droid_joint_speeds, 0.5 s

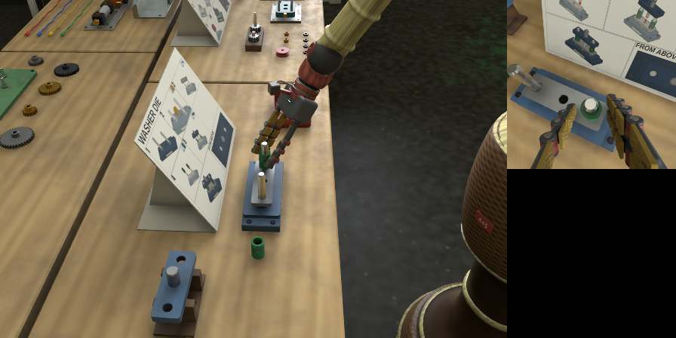R joints 36 23 36 89 75 21 71, 634 -312 90, 54 4 -84, 7 -100 -1, 49. Torso joints 258. Camera 955 633 874, -22 -74 -64, -95 31 -3

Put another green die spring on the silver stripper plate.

[0.00, -0.02, -0.10, 0.07, -0.12, 0.02, 0.12, 0.63, 0.000]
